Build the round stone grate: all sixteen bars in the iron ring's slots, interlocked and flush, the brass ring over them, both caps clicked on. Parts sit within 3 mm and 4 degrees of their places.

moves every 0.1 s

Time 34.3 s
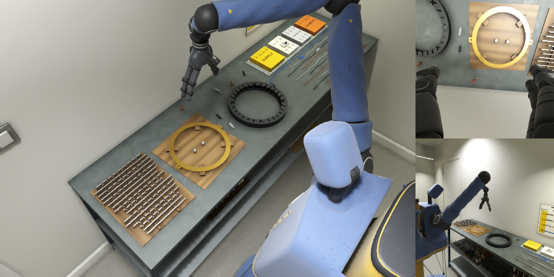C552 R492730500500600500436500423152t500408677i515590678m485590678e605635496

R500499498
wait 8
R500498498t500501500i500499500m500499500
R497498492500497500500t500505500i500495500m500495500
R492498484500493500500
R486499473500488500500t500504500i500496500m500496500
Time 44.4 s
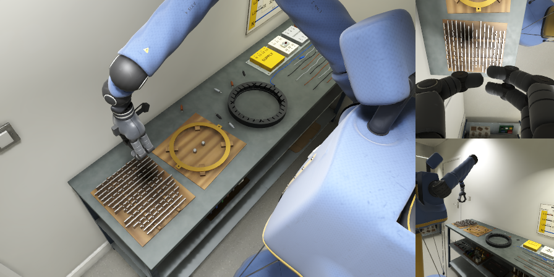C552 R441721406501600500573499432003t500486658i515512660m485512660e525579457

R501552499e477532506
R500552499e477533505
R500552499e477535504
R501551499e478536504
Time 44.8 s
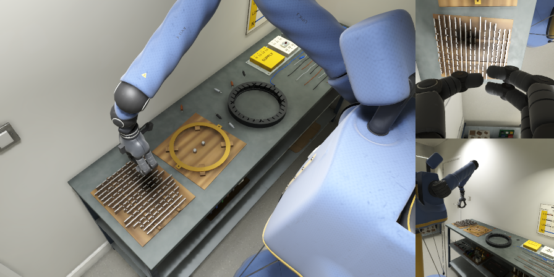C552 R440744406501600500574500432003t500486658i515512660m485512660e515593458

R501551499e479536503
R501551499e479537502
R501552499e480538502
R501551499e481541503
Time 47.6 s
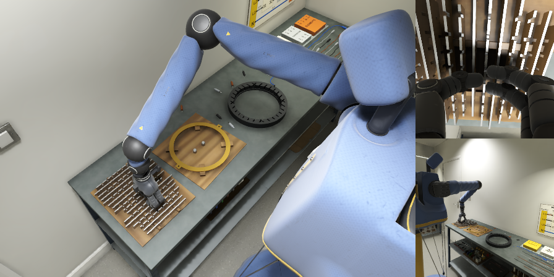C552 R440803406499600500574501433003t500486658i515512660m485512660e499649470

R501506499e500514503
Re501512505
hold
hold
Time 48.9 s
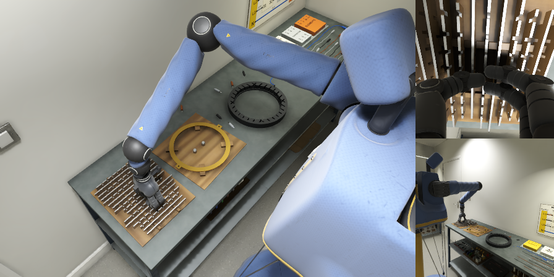C552 R440804406499600500574501433000t500489659i515509660m485509660e499653471

Ri500494497m500494497
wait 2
R500499499
R500497499
R500494499
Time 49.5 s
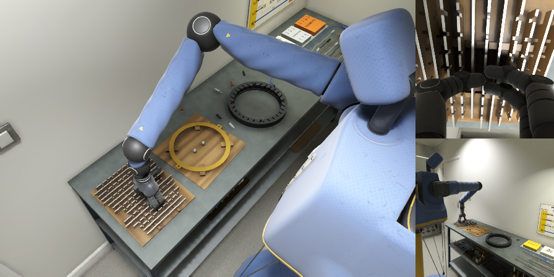C552 R440804406499600500574501433000t500489659i515509660m485509660e499652471

R500492499
R501493499
hold
hold
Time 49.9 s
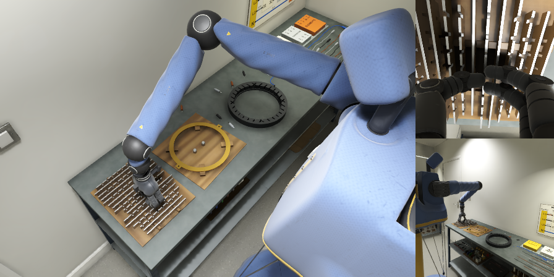C552 R440802406499600500574501433000t500489659i515509660m485509660e500651472

hold
R500491499
R500484499
R501478500
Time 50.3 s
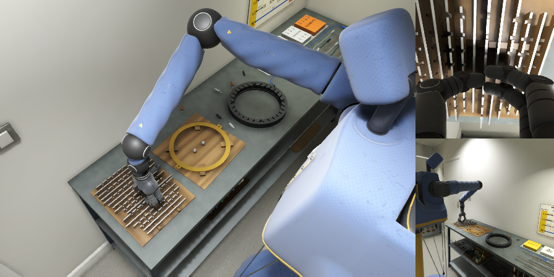C552 R440799406499600500574501433000t500489659i515509660m485509660e500649472

R503478502
R511478512
R520481524e517482522
R528485534500500499500e523483530
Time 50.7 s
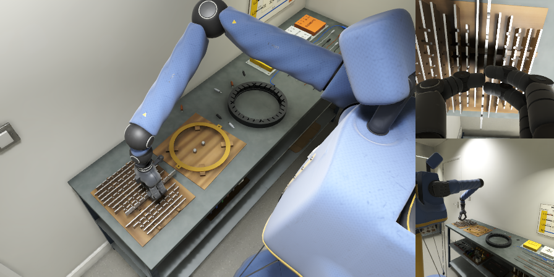C552 R444791411499600500574501433000t500489659i515509660m485509660e505642478

R533490540e527487535
R535495543e530491538
R535498543e530495536
R534498541e532495536
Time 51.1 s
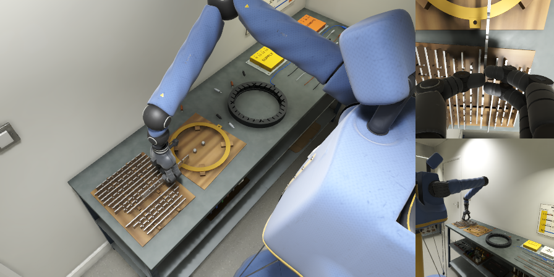C552 R456789427499600500574501433000t500489659i515509660m485509660e517637493

R534498541e532495533
R534498541e533494531
R535499542501500499500e535494531
R535498542e537496531
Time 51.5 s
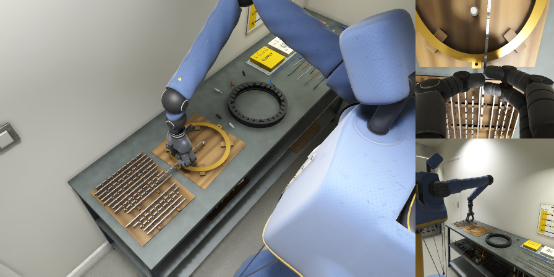C552 R472789447499600500574501433000t500489659i515509660m485509660e532634507

R535498542e538497530
R534498542e539496528
R534499541e540496526
R534498542e542496525
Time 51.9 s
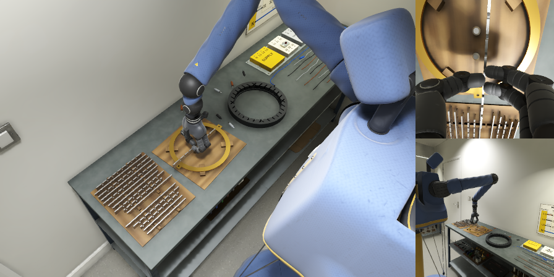C552 R486789465500600501574501433000t500489659i515509660m485509660e549631519

R535498542e543497524
R534498542e545496523
R534498541500500499500e544498520
R534498541e545499519
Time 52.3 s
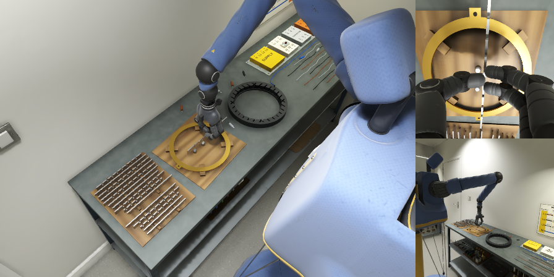C552 R501789484500600501574501433000t500489659i515509660m485509660e568629529

R534498541e545499517
R534498541e546500516
R534498542e546500514
R534498542e544499511
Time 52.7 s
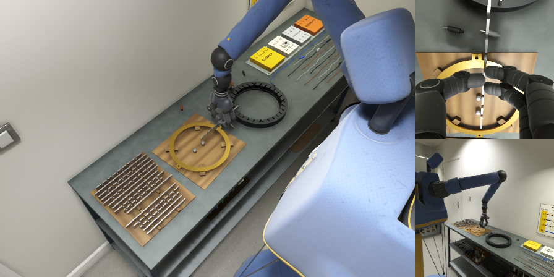C552 R515789502500600501574500433000t500489659i515509660m485509660e587628536

R534498542
R533498540
R532498539501500499500e551518512
R532498540e561533514
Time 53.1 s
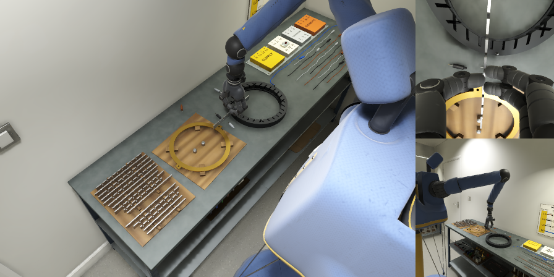C552 R529788519501600501574500433000t500489659i515509660m485509660e608630540

R533498542e569543513
R535499542e566543508
R534499542e562544504
R532499540e554542500
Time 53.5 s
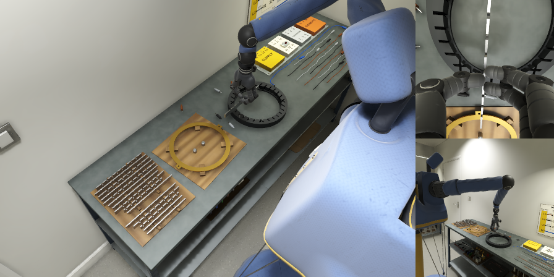C552 R543789538501600501574500433000t500489659i515509660m485509660e636647544

R530500538e547537497
R523502529e531525497
R515503519e517513498
R507502509
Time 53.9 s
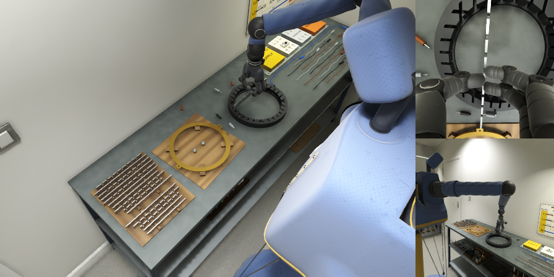C552 R554790551501600501574500433000t500489659i515509660m485509660e650657543

hold
hold
R500497498501500500500
hold
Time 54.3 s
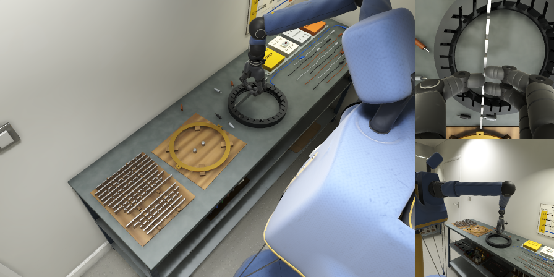C552 R555791552502600502574500433000t500489659i515509660m485509660e651658542

R500498499
R501501501501500500500
R503505502
R504509501501500500500
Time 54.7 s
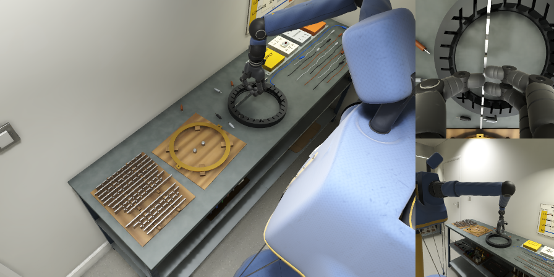C552 R555792553502600502574500433000t500489659i515509660m485509660e651658542

R503511500
R501507499
hold
hold
